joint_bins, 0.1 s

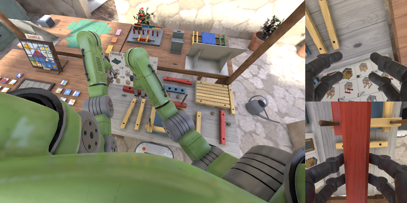R joints -46 7 64 47 106 163 -29, 418 144 343, 0 0 -100, -100 0 0, 27, tips 19 -20 146, 18 22 146, -18 22 146, -18 -21 145. L joints 25 -7 81 40 116 153 -18, 487 385 337, 0 1 -100, 33 95 0, 42, tips 19 29 146, 18 -29 146, -18 -29 146, -18 29 146. Torso joints 825. Base. Camera 95 16 911, 43 9 -90, 20 -98 0

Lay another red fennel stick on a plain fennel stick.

128 128 128 128 128 128 128 25 128 128 128 128 128 128 128 128 128 128 128 128 128 128 128 128 128 128 128 87 128 128 128 128 128 128 128 128 128 128 128 128 128 112 110 128
